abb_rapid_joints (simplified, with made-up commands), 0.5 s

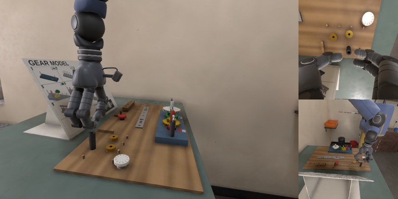R joints -50 133 32 109 -57 17 58, 716 -429 93, -1 0 -100, 9 100 0, 29, tips 0 -27 158, 15 25 160, -15 25 160. Torso joints 602. Base. Camera 543 -32 272, 3 -97 -24, -100 -4 6
MoveAbsJ [-49.6,133.2,31.7,108.7,-57.3,17.0,58.3], v10, fine, tool0;
g_MoveTo 29.1;
Set_thumb [0.0,-26.7,158.2];
Set_index [15.2,25.0,160.1];
Set_middle [-15.2,24.8,159.8];
Set_torso [602.5];
Set_base [0.0,0.0,0.0];

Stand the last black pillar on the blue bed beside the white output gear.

MoveAbsJ [-50.8,133.0,32.2,108.5,-56.6,15.4,63.1], v30, fine, tool0;
g_MoveTo 29.6;
Set_thumb [0.0,-27.5,158.2];
Set_index [15.2,25.1,160.1];
Set_middle [-15.2,24.9,159.7];
